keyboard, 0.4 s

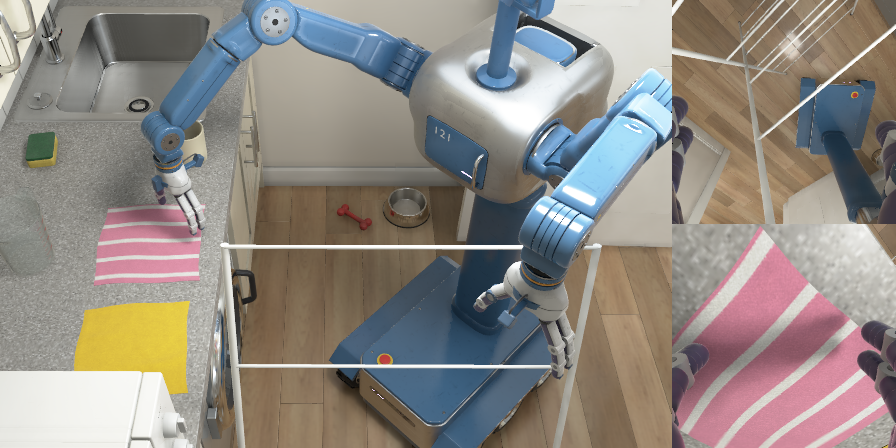R -356 1259 1126, -1 100 -4, 73 -2 -69, 107, tips 0 -63 146, 12 61 147, -12 61 147. L 275 939 599, 0 100 0, -70 0 72, 126, tips 0 75 145, 12 -74 147, -12 -74 147. Camera 1304, 0 76 66, 100 0 0

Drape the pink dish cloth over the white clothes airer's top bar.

R> d16 r19 w37 k2 q1 j1 x26 thumb 0 8 0 index 0 -16 0 middle 0 -16 0
